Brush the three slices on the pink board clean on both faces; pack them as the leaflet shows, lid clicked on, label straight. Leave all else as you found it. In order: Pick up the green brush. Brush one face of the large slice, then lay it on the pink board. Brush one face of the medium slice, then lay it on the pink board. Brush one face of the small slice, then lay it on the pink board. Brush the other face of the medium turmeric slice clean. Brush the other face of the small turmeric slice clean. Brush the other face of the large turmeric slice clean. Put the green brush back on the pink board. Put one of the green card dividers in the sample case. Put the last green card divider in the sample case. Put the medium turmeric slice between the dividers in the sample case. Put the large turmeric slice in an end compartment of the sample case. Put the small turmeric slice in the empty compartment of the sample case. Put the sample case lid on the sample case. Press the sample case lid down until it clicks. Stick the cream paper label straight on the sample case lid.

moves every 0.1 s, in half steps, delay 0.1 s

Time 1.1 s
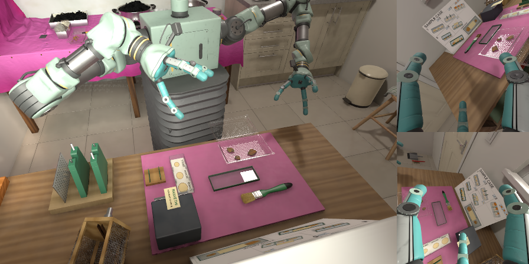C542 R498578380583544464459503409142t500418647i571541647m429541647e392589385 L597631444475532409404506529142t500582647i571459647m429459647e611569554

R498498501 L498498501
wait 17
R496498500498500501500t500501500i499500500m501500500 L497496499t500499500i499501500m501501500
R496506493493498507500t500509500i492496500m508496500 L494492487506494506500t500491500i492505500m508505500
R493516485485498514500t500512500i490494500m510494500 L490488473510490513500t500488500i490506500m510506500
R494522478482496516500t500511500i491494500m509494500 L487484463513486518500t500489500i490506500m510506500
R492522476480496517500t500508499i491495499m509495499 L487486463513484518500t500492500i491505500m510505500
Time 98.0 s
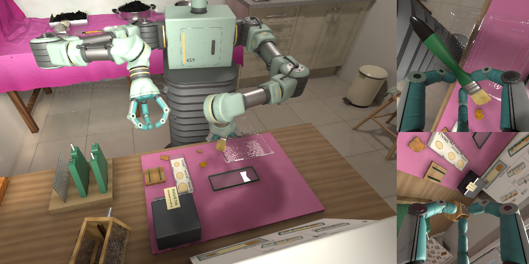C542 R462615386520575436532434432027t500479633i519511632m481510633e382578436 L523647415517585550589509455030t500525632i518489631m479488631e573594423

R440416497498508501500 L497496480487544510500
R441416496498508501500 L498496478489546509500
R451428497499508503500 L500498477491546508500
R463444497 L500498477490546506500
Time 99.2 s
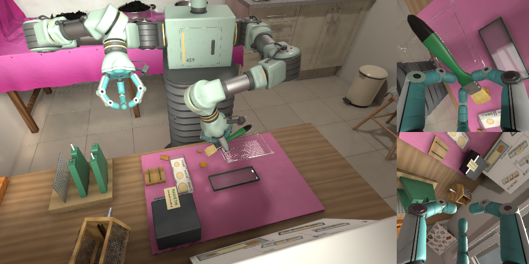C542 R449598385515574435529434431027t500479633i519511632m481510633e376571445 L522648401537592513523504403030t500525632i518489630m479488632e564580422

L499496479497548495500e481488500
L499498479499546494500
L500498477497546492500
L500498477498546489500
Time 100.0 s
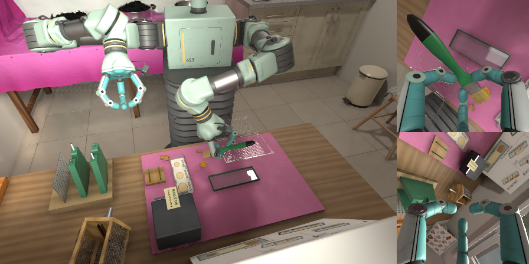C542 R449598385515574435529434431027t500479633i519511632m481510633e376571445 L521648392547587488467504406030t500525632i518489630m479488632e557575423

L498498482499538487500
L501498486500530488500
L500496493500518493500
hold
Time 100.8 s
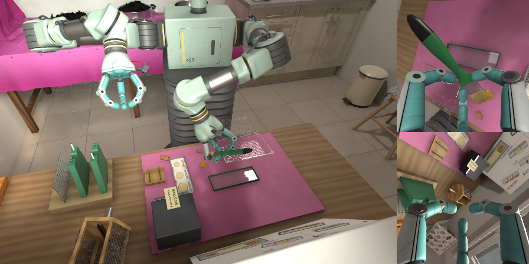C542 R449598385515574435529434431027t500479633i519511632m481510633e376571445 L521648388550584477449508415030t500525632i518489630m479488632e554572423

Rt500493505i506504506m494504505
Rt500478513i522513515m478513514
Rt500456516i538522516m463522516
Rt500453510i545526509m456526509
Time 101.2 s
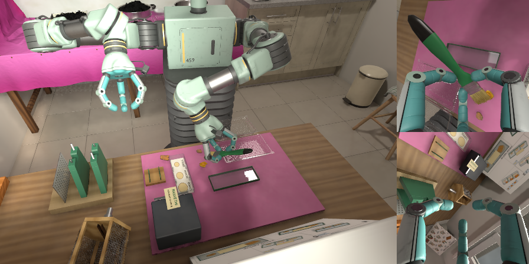C542 R449598385515574435529434431069t500458646i537521646m463521646e376571445 L521648388550584478449508415030t500525632i518489630m479488632e554572423

Rt500465502i531518501m469518501
Rt500478497i519511497m481511497
hold
hold
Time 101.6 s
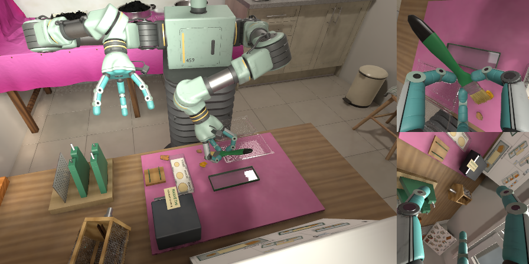C542 R449598385515574435529434431142t500420647i569540647m431540647e376571445 L521648388550584478449508415030t500525632i518489630m479488632e554572423

Rt500504499i498499499m503498499 L495504522
Rt500513500i490494500m510494500 L487514543
L478528570
Rt500510500i491495500m509495500 L475536581
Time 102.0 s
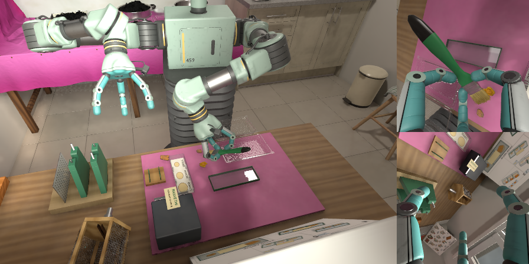C542 R449598385515574435529434431127t500429647i562536647m438536647e376571445 L519650394550584477449508415030t500525632i518489630m479488632e553574423

Rt500506499i491495499m509495499 L477538573
Rt500505499i491495499m509495499 L483536555e485538495
Rt500505500i491495500m510494500 L491532531
Rt500506500i490494500m511494500 L498526515
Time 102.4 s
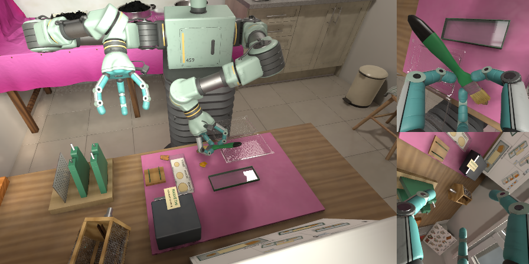C542 R448598385515574435529434431107t500436646i552530646m448530646e376571445 L515657404550583477449508415030t500525632i518489630m479488632e550579422

Rt500507500i489494500m511494500 L500518504
Rt500508500i490494500m510494500 L503510501
Rt500508500i490494500m510494500 L508506497
Rt500508500i490494500m510494500 L517502494
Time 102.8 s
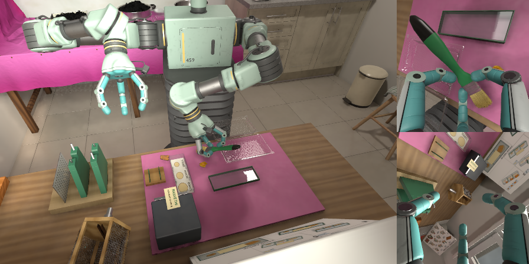C542 R449598385515574435529434431083t500445647i541524647m460523647e376571445 L515660405550584478449508415030t500524632i518489631m479488631e550581422

Rt500508500i490494500m510494500 L524500492
Rt500509500i489494500m510494500 L525496491
Rt500512500i489494500m510494500 L517484494
Rt500512500i489494500m510494500 L506474499
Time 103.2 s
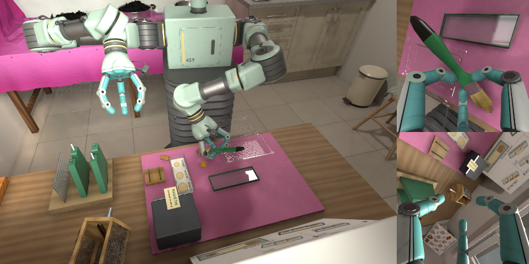C542 R449598385515574435529434431058t500456647i529517647m471516647e376571445 L519659403550584478449508414030t500524632i518489631m479488631e553581422

Rt500512500i489494500m510494500 L487474510
Rt500512500i490494500m510494500 L473486517
Rt500512500i495497500m505497500 L474504516
Rt500512500i496497500m505497500 L485516509
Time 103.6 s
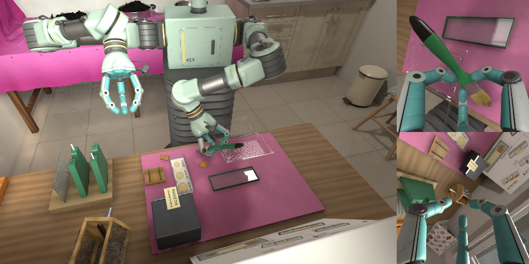C542 R449598385515574435529434431031t500471647i518510647m482510647e376571445 L516657404550584477449508415030t500524632i518489631m479488632e550579422

Rt500507500i498499499m502499499 L498518504
Rt500502499i493496498m507496498 L504512502
Rt500503500i499499500m501500500 L511504498
Rt500503499i498499499m502499499 L517500494
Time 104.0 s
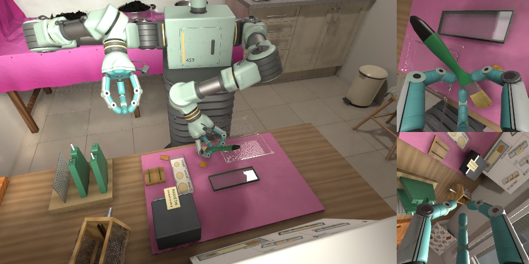C542 R449598385515574435529434431020t500478646i513508646m487508646e376571445 L516660405550584478449508415030t500524632i518489631m479488631e550581422

Rt500506499i496497498m504498498 L523498491
Rt500499500i501501500m499500500 L524496490
Rt500502499i497499499m503498499 L517486494
Rt500500501i504502502m496502502 L507476500
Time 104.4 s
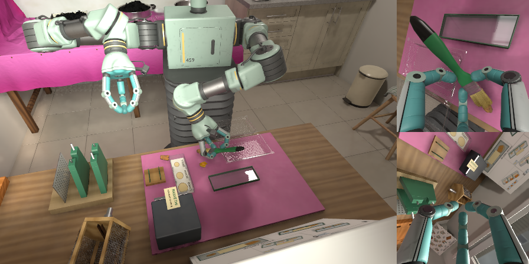C542 R449598385515574435529434431017t500480646i513507645m487507645e376571445 L519659403550584478449508414030t500524632i518489631m479488631e553580422

Rt500502500i499499500m501499500 L487476510
Rt500504499i496497498m504498498 L476486517
Rt500500501i502501501m498501501 L473502517
L485514509
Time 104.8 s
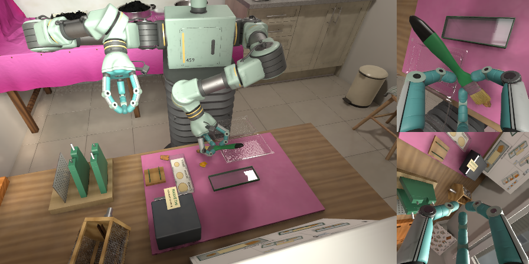C542 R449598385515574435529434431012t500484645i511506645m489506645e376571445 L516657404550584477449508415030t500524632i518489631m479488632e550579422

Rt500498501 L498518504
L506514501
Ri501501500 L511506498
L517500494
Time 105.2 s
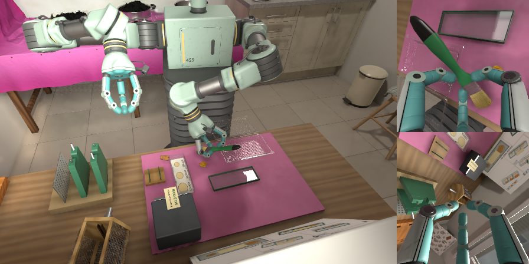C542 R449598385515574435529434431019t500482646i515509647m485509647e376571445 L516660404550584478449508415030t500524632i518489631m479488631e550581422

L523498491i499502498
L524496492
L517486494
L507474500
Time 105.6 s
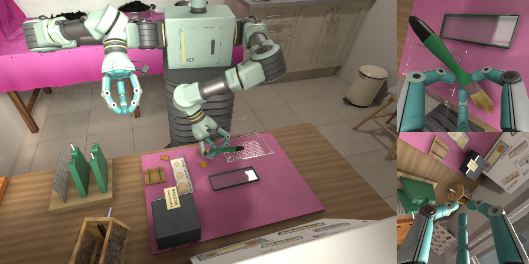C542 R449598385515574435529434431020t500482646i515509647m485509647e376571445 L519660403550584478449508414030t500524632i518489630m479488631e553580422

L486474508
L473484517
L474494516
L487498510
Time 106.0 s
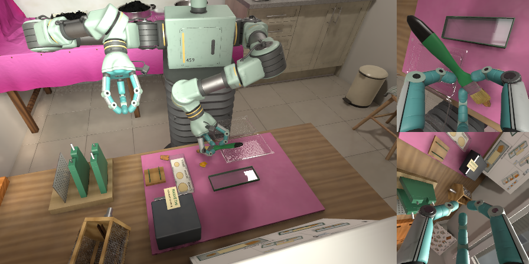C542 R449598385515574435529434431020t500482646i515509647m485509647e376571445 L516657404550584477449508415030t500524632i518489630m479488632e550578422

hold
hold
hold
L499506503
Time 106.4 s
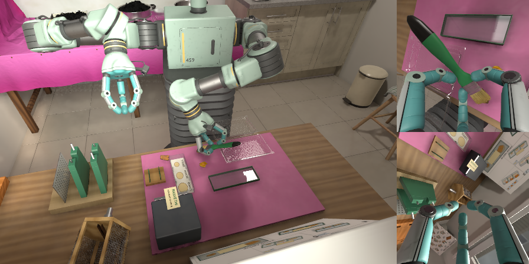C542 R449598385515574435529434431020t500482646i515509647m485509647e376571445 L515657405550584478449508415030t500524632i518489630m479488632e550578422

L499514503
L499518503
L504512500
L511506498
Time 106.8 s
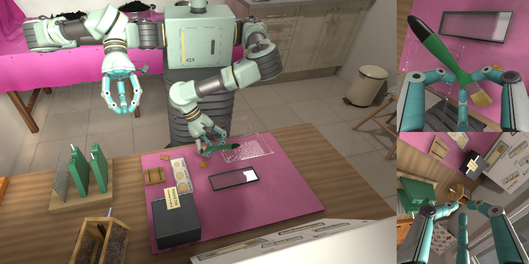C542 R449598385515574435529434431020t500482646i515509647m485509647e376571445 L515659405550584478449508415030t500524632i518489630m479488631e549580422

L517502494
L524500492e522510498
L523496491
L517484494
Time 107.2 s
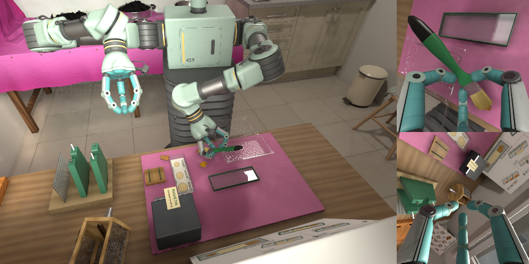C542 R449598385515574435529434431020t500482646i515509647m485509647e376571445 L518660403550584478449508414030t500524632i518489630m479488631e553581422

L507474500
L489474509
L473486517i499502500
L473504517
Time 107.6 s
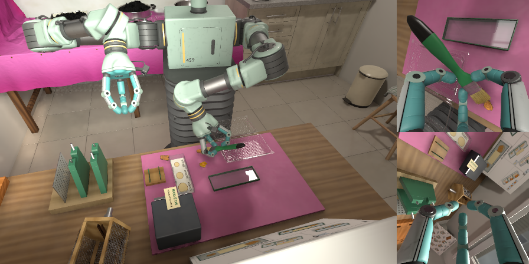C542 R449598385515574435529434431020t500482646i515509647m485509647e376571445 L517657404550584478449508415030t500524632i518489630m479488632e552579422

L484516512
L498518504
L504512500
L511506495
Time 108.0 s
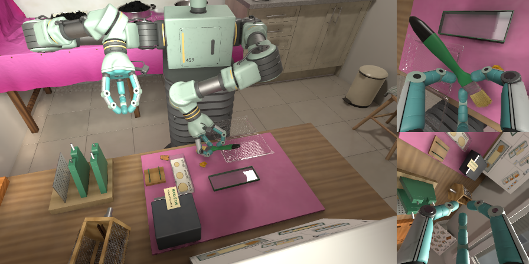C542 R449598385515574435529434431020t500482646i515509647m485509647e376571445 L515659405550584478449508415030t500524632i518489631m479488632e550581422

L517500494
L524498492
L524496492
L517486494
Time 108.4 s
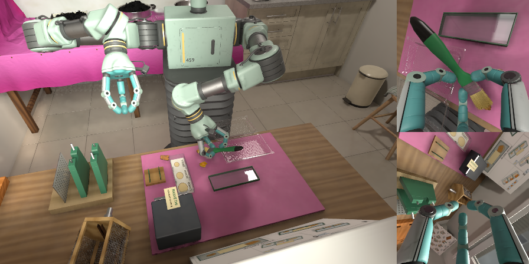C542 R449598385515574435529434431020t500482646i515509647m485509647e376571445 L518660403550584478449508414030t500524632i518489631m479488631e553581422

L506476499
L489474509
L476486517
L474502519
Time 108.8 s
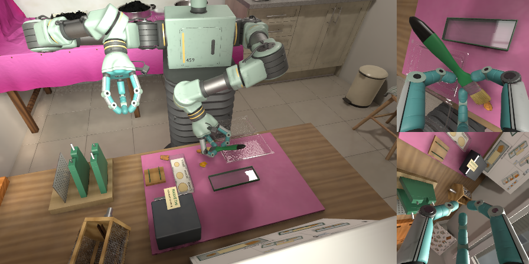C542 R449598385515574435529434431020t500482646i515509647m485509647e376571445 L517657404550584477449508415030t500524632i517489631m479488632e552579422

L483516511
L496518505
L504512500
L512504497
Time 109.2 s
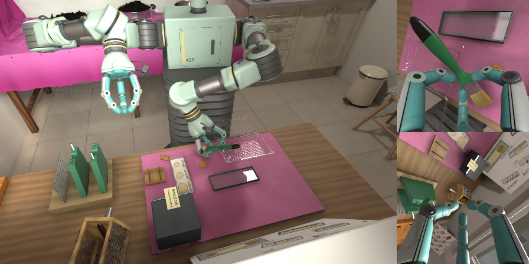C542 R449598385515574435529434431020t500482646i515509647m485509647e376571445 L515659405550584478449508415030t500524632i518489631m479488632e550581422

L517500494
L524500492
L523496491
L517486494
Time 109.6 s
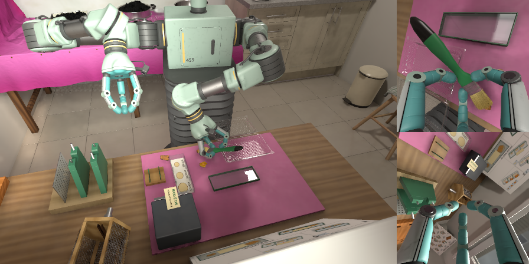C542 R449598385515574435529434431020t500482646i515509647m485509647e376571445 L518660403550584478449508414030t500524632i518489631m479488632e553581422

L510472496
L504462488
L505456474
L509454450
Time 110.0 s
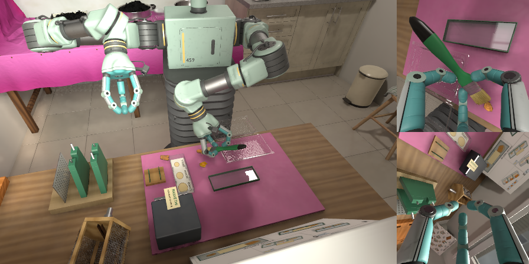C542 R449598385515574435529434431020t500482646i515509647m485509647e376571445 L519655401550584478449508415030t500524632i517489631m479488632e554577422

L511454434
L513462433
L511472446
L507484470
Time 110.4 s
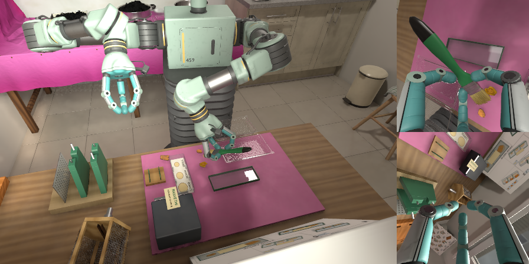C542 R449598385515574435529434431020t500482646i515509647m485509647e376571445 L521648390550584478449508414030t500524632i517489631m479488632e554572423

L504490488
L502496499
hold
hold
R474498500500506500500 L493498507506508501500
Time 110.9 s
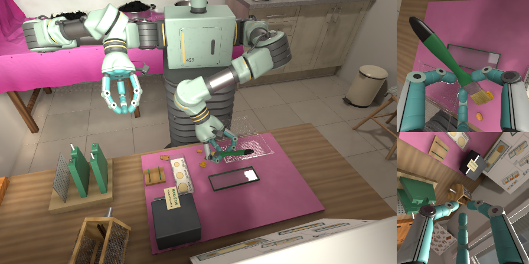C542 R449598385515574435529434431020t500482646i515509647m485509647e376571445 L522647388550584478449508415030t500524632i517489631m479488632e554572423

R447498498501512497500 L483498511513518502500
R410496495501520497500 L472496515519528505500
R391496492500524496500 L466496517524534504500e494508499
R380496489501526497500 L464496518525538506500
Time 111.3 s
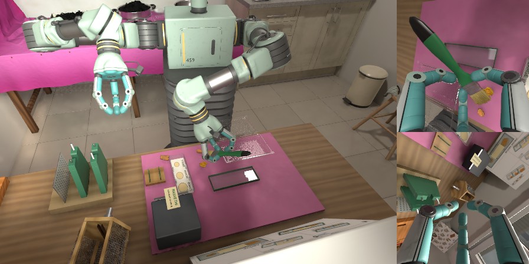C542 R438598384511574434522434429020t500482646i515509647m485509647e370574453 L518648389547586479440513421030t500524632i517489631m479488632e553572423

R383498490500524496500 L465498519526540508500
R399498492501522497500 L465496519526540508500
R420498496499518498500 L465496519524540509500
R454496498 L462496519523540507500
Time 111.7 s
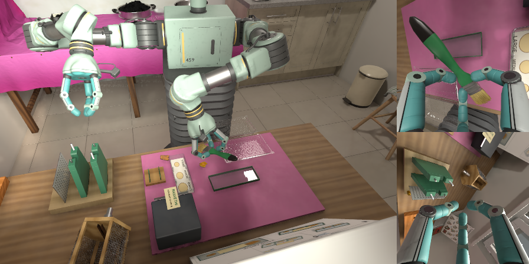C542 R418598381503574433510433426020t500482646i515509647m485509647e364578462 L511648392538591483422522441030t500524632i517489631m479488632e553572423

R479496501 L462496519521540508500
L462498519521540508500
L465498519520542509500
L465498519518542510500
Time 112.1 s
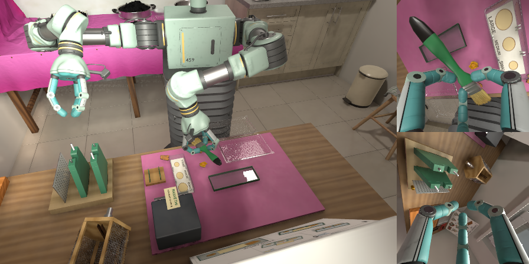C542 R414598381501574433508433426020t500482646i515509647m485509647e363578463 L504648395530594487409524465030t500524632i517489631m479488632e551573423

L465496519518542510500
L462496519516542511500
L462496519516544511500
L462496519515544512500
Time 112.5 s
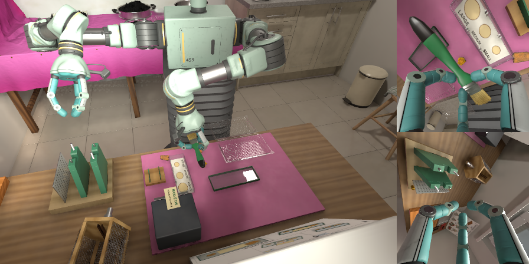C542 R414598381501574433508433426020t500482646i515509647m485509647e363578463 L497648398521597490402520492030t500524632i517489631m479488632e550573423

L465496519515544512500
L465498519515544512500
L465498519513544513500
L464498518511544514500
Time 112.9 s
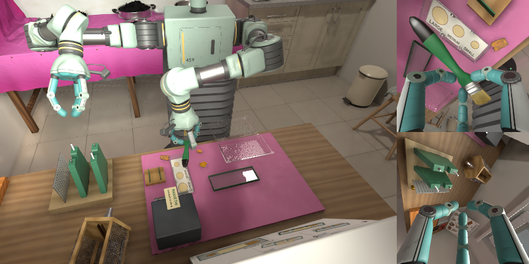C542 R414598381501574433508433426020t500482646i515509647m485509647e363578463 L490647401512599495403513520030t500524632i517489631m479488632e550575423

L464496518508544514500
L462496519508544514500
L462496519508544514500e487518498
L463498520507544515500e492522498
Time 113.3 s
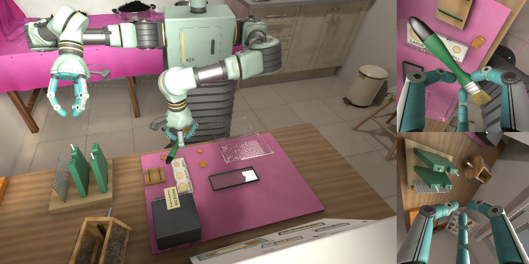C542 R414598381501574433508433426020t500482646i515509647m485509647e363578463 L483647404503600498411503546030t500524632i517489631m479488632e548576422

L465498519507544515500e492522498
L465498519505544516500
L464496518505544516500
L462498519503544517500
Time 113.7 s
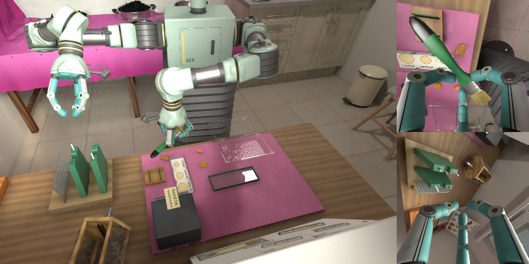C542 R414598381501574433508433426020t500482646i515509647m485509647e363578463 L476647407494600503427494568030t500524632i517489631m479488632e547579422

L463498520502544518500
L464498518500542519500t500495498i499503498m503505498
L465498519500542519500
L464498518500544519500
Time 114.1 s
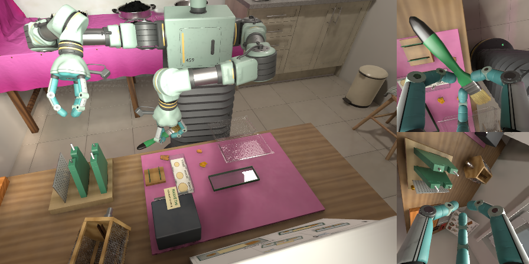C542 R414598381501574433508433426020t500482646i515509647m485509647e363579463 L469647409485599506448487584030t500524632i517489630m479488632e546582422

L463498520498544520500
L462496519498544520500
L463496520496542521500
L464498518496542521500
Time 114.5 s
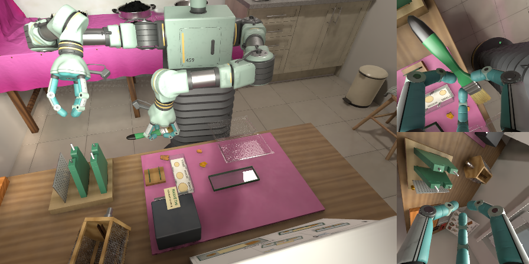C542 R414598381501574433508433426020t500482646i515509647m485509647e363579463 L462647413476596511474483595030t500524632i517489630m479488632e544586422

L465498519494542520500
L465498519492542521500
L463498520492542521500
L464498518490540522500
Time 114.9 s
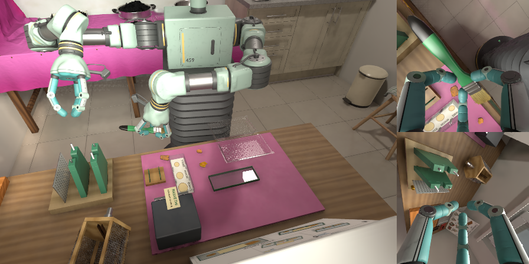C542 R414598381501574433508433426020t500482646i515509647m485509647e363579463 L455648415467593515501485599030t500524632i517489630m479488632e543589422

L462498519490540522500
L464498518489540523500
L465498519489540523500
L465498519489538523500
